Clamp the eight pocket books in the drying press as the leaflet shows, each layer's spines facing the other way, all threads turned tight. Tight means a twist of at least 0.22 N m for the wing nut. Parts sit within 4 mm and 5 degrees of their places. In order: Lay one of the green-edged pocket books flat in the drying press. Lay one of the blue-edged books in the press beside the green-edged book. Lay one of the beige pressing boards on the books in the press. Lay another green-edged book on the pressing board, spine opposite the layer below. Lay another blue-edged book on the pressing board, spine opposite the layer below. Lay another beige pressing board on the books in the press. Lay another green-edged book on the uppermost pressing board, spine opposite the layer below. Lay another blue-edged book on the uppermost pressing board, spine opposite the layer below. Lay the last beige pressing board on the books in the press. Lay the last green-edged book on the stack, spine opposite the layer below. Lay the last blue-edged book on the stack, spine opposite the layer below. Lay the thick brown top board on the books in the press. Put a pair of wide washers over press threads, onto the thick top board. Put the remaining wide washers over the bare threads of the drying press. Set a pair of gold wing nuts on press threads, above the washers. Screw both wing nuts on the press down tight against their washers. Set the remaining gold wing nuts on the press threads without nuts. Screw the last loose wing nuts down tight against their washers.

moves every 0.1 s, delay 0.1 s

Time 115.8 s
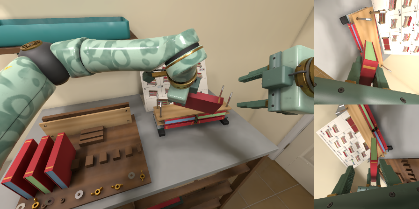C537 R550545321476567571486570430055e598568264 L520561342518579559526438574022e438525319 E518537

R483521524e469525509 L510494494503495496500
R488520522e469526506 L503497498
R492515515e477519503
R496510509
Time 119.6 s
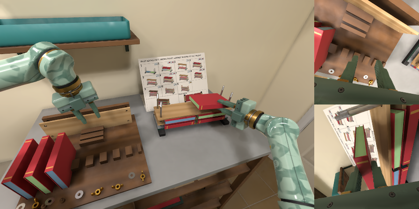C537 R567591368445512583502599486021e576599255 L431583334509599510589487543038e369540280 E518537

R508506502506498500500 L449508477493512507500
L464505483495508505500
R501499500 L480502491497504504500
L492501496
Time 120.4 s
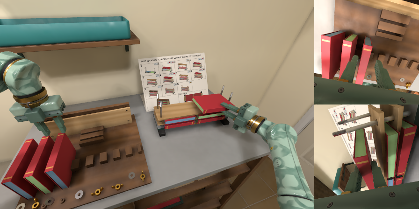C537 R570594369443507582502600493021e576598256 L410587325500600500596500529038e365542269 E518537

R502504499 L500514500500501500500
R502508498501499500500 L500524499
R502511498501498500500 L500530499
R501510499 L500530499
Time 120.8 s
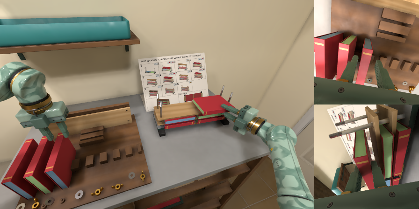C537 R571598369442507581502600494021e577597256 L410597325500600500596500528038e364542269 E518537

R500506500 L500525499
R500502499 L500518498
L500510499
R500499499 L500505499
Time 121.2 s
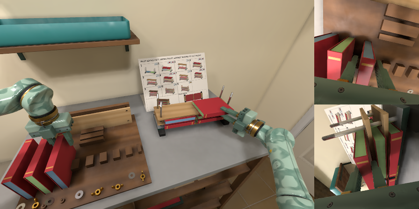C537 R571600369442506581502600494021e576597257 L411605325500600500596500528038e365543269 E518537

L499501500500500501500
hold
hold
R500499499500500500534 L500499499500500500462
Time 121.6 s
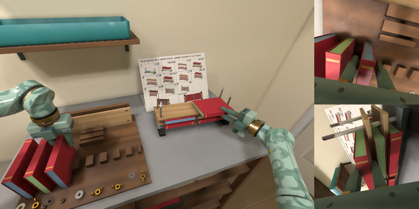C537 R571600369442506581502600494021e576597257 L410606325499600500596501528038e365543269 E518537

hold
hold
hold
L500498499
R502500495 L500491499
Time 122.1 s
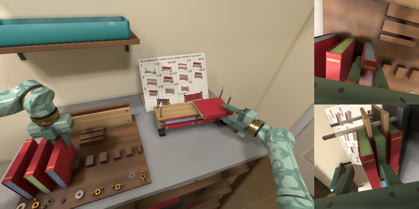C537 R571599369442506581502600494055e576597257 L410606325499600500596501528022e365543269 E518537

R503499488 L501479500
R503498480501503500500 L501461500
R500496477500508500500 L501446499
R494492483500516500500e480527469 L501440499500500499500
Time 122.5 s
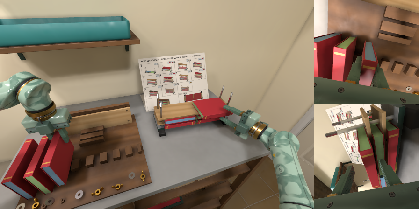C537 R572599364443506582502600494055e577601251 L410597325499600500596501528022e365542269 E518537

R489488492500522499500e466524476 L501442500
R487486502501523499500 L500456500
R488488510501519500500 L501471500
R490492518501511500500 L501486500
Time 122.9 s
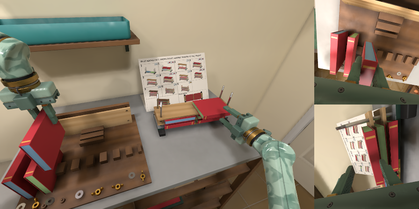C537 R569595360469507595502600493055e565611242 L410574325500600500596500528022e366540272 E518537

R493497521500505500500 L501494500
R495499518
R497500511
R499499505
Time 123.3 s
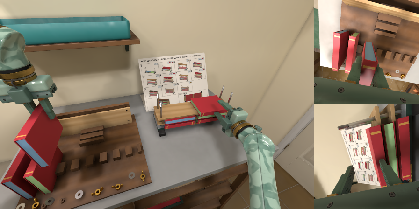C537 R565593368479507597501600493055e558609247 L411571325500600500596500528022e366540273 E518537

hold
hold
R500500500
hold
R499500501 L504499502500499499500
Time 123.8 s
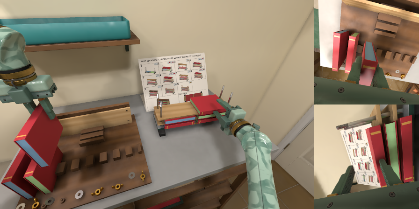C537 R565594369479507597501600493055e558608248 L411571325500600500596500528022e366540273 E518537

R499499503 L512499507501497498500
R499499504 L526499514503494497500
L543498523505491496500
R501498496 L555498527506488494500
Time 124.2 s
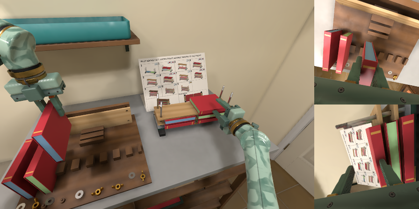C537 R565593371479507597501600493055e558607249 L419571329503600504594496534022e368539277 E518537

R503495489499500500500 L561497528507486493500
R501486479496500501500 L564496526508486492500
R498474469491500502500 L565495524508486492500
R494465463486500503500e486500500 L566495521508486492500
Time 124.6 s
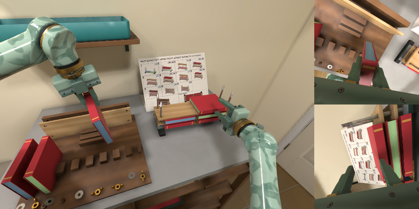C537 R565589364479511597500599489055e557609246 L445570341511598516584482552022e379538293 E518537

R490459461482500504500e497494509 L567494518509485492500
R488456461480501504500e505488519 L567492514509485491500
R488455460480501504500e510481527 L568492510509485491500
R488457460481500504500e513475532 L566491506509484491500
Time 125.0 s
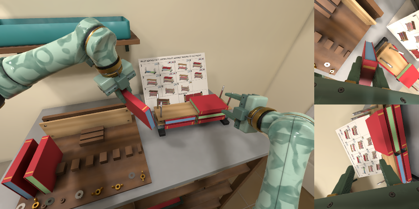C537 R560570346479537590493592461055e556605252 L477567349518593533565464567022e401540312 E518537

R488459460482500504500e521470533 L563490501509484491500
R489460461483500503500e543464530 L561489496509485491500e548492516
R489459461484500502500e577452523 L559488491509485491500e548480512
R490462463485499502500e596436512 L556487486509484491500e548471506
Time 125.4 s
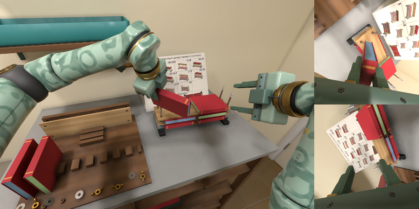C538 R555555331477554581489581443055e565596262 L500564349519586547546450574022e417538318 E518537

R489471469485499503500e585429502 L555486480510483490500e551464501
R486483478487500503500e554439498 L551486476510484491500e553468497
R482499497491500502500e518471502 L537488479508488493500e543480495
R480514514e493499506 L522492486505492495500e528490496
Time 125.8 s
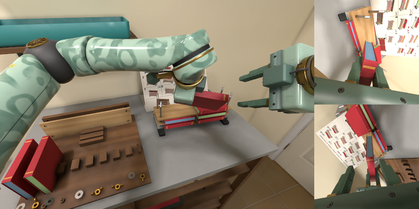C537 R549545322477568570485568428055e597568266 L523559340516576563519435573022e443523319 E518537

R482521523e481516506 L510496494502496496500e513496498
R486522523
R492516516 L500498498
R495510509
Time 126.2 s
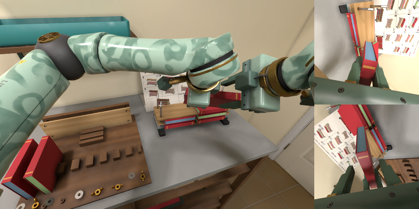C538 R544553330476569568485567427055e591573267 L526559338516574565514433573022e447522318 E518537

hold
hold
hold
R500501500500500500460
R500501500500500500460
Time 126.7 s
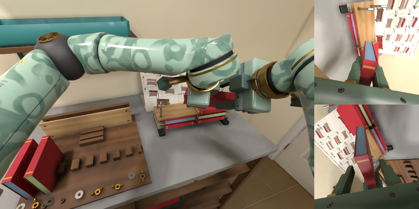C537 R543555331476569568485567427055e588576267 L526559338516574565514433573022e447522318 E518537

R500501500500500500460
hold
hold
hold
L500499499500500500516
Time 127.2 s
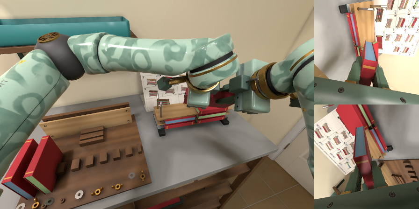C537 R543556332475569568485567427021e588577267 L526559338515574565514433573022e447522318 E518537

hold
hold
hold
L495497498
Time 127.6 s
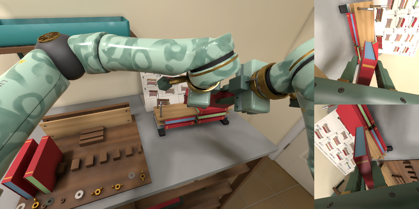C537 R543556332476569568485567427021e588577267 L526559338515574565514433573038e447522318 E518537

R499498499 L487494497
R499499501502499501500 L475490498501502501500
R498502504504498501500 L462488501502505504500
R497509510507497500500 L457491511504510509500e454490496
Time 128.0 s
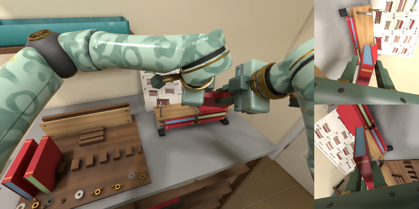C537 R543556332475568569486568428021e587579266 L519556338516574566517432572038e437520318 E518537

R495516517511495500500 L460498524507516514500e453493494
R495522523514493501500 L464504532509521517500e456500493
R495524525516493501500 L467507533510523518500e459504492
R494524524517493500500e481532476 L467507531511523519500e460508491
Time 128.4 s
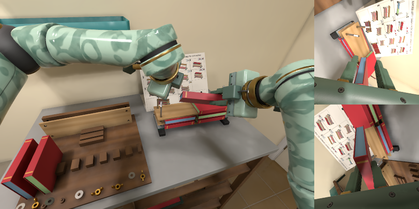C538 R541564340468556576491578438021e577593260 L502555348518569570548432555038e418519314 E518537

R493523521517492500500e485527477 L467508528511523519500e461511489
R492524520517492500500 L466509525510524519500
R492524520517492500500 L466509522510524519500
R491524518517492500500 L466510517511523519500
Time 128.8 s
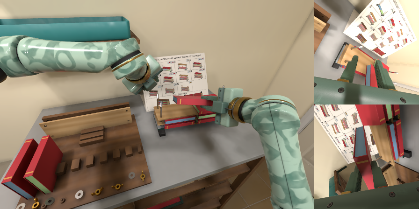C538 R538575351458537583498591459021e573603251 L488559360524564573580445522038e401524309 E518537

R491524516517492501500 L466510514511523519500
R491524514517493501500 L465510510511524519500
R491524513516493500500 L464512507510524519500
R492520510513494500500e501501498 L464513503510523519500
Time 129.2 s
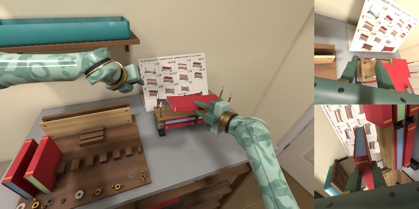C537 R534586358448516584501598482021e573606246 L473564366532560573594470484038e386530300 E518537

R495514507509496501500 L464513500511523519500
R498508504505498501500 L463514495511524519500
L463515492510524519500
R499499499501500500500 L464516488510524519500
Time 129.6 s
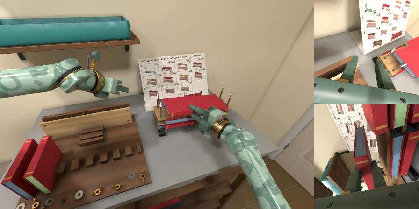C537 R532592361443507582501600492021e573606246 L459570366539559571589498454038e376535290 E518537

L464517485511524519500
L463518482511524519500
R500498499 L462519479510524519500
L463518479510523518500
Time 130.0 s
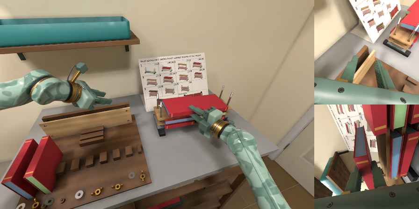C537 R532592361443507582502600493021e573606246 L443577361545560566564530429038e366542274 E518537

L465518480510522517500
L471517491507518514500e495509479
L478513508503511509500
L484511521497505503500
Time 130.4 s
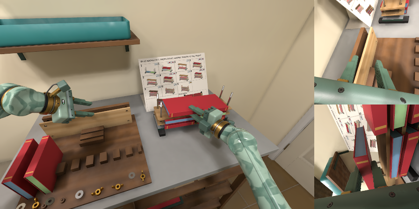C537 R532592361443507582502600493021e573606247 L427586354550564559528553420038e362547261 E518537

L489512525491502499500
L493509522488501497500
L496506514488500497500
L498503506492499498500
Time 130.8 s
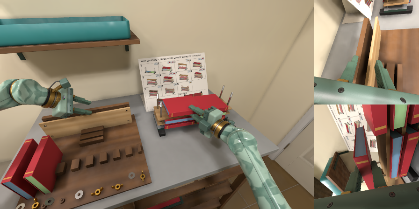C537 R532592361443507582502600493021e573606246 L423590363552569550526543414038e365544270 E518537

L499501501497499499500
hold
L500499499500500500500
hold
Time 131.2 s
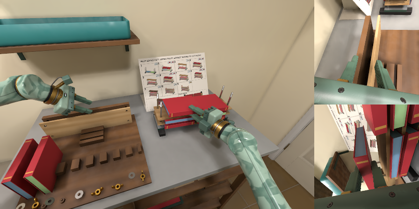C537 R532592361443507582502600493021e573606246 L423591365554571545527536411038e366543273 E518537

L500499500
R499500499 L500501500498500500483
R498503498 L500504499494500498500
R498508497 L500508498488500496500
R498515497502500501500 L499513497481500495500
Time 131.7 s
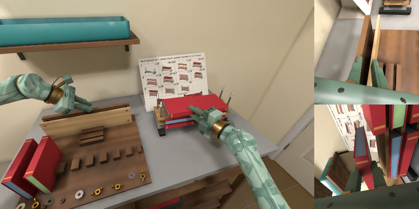C537 R532592361443507582502600493021e573607246 L423592365554572542528532409021e367543275 E518537

R498516498 L500517498480500494500
R499513499 L501520498484500495500
R500507499500500500500 L501521498489500497500
L500521498
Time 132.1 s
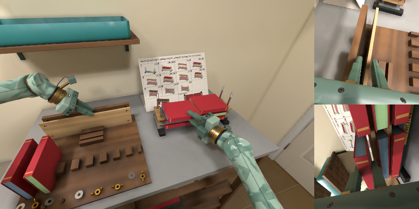C538 R531599360443506582501600494021e572608244 L423599364561576522529505404021e371541283 E518537

L500518498499500500500
L499512499
L499506499
L500502499
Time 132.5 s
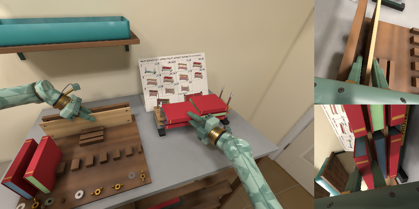C537 R531600360443506582502600494021e572608244 L423607364561577518529500404021e373543286 E518537

hold
hold
R500498499501500500534 L500499500500500500479
hold
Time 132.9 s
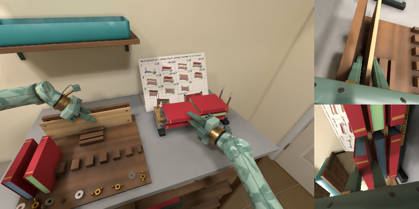C537 R531600360443506582502600494021e572608244 L423608364561577519529500404016e373543287 E518537

hold
hold
hold
R499500500e513495502
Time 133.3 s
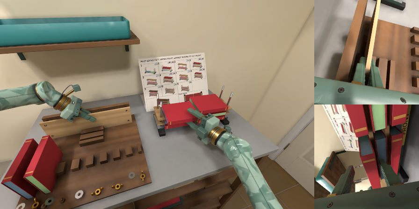C537 R531599360443506582502600495055e572608244 L423608364561577518529500404008e374543287 E518537

Re526489504
Re530485505
R500500499e529483506
Re527482507
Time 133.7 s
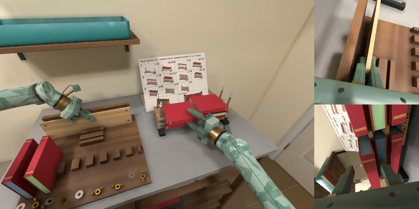C537 R531600360444505582502600495055e583603246 L423608364561577518529499404008e374543287 E518537

R500500499500499500500e525481508
R501500496e519486503 L499496500
R503500491e511496495 L499491501
R502499485499501500500e506504487 L500484500503500501500
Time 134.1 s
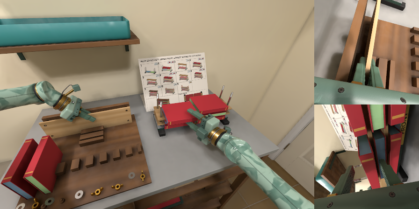C538 R531600359443505582502600495055e590597248 L423607364561577518529499404008e373543286 E518537

R500497481500503500500e499514481 L501478498507500502500
R496493480501506500500e478530474 L501475496511500503500
R491488486501514499500e434547469 L501475493517500505500
R491486495500523499500e401545472 L503476488522500506500
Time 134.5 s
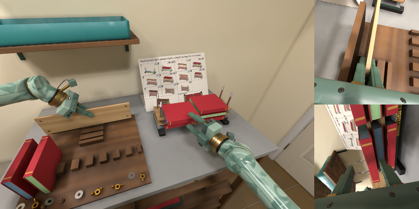C538 R529597351451505587502600495055e579609236 L423597362557576530529516406008e368542278 E518537

R493489504499525499500e399526484 L504475486526501507500
R493492511499520500500e420507497 L505474486526501507500
R493495518500512500500e454496509 L507473485521501506500e491513467
R493498521e480492516 L507471484515500504500
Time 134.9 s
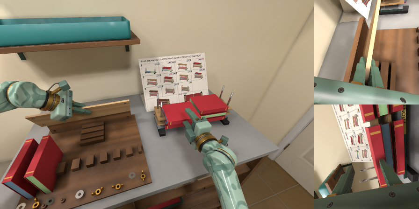C537 R526594355477506597501600494056e549615234 L425587356550566556525551418008e363547262 E518537

R494498517e492493515 L507474481509500502500
R497499511e496496510 L506479479
R498499505e498498505 L505486482501501500500
Re499499502 L505492487
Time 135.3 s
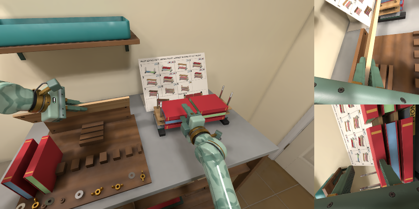C537 R525593361478506597501600494055e547613239 L427578349548562562524558422008e361550255 E518537

L503497493
L501499498500500500500
hold
hold
hold
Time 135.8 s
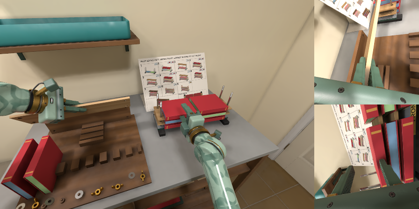C537 R525594361478506597501600494055e546613239 L428577347548562562524558422008e361550253 E518537

hold
hold
R500500500
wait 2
R500500502 L504495496497499498500
R500500503 L510490492492499495500
R500499502 L519484487485498491500
R500499500 L526481483479497487500
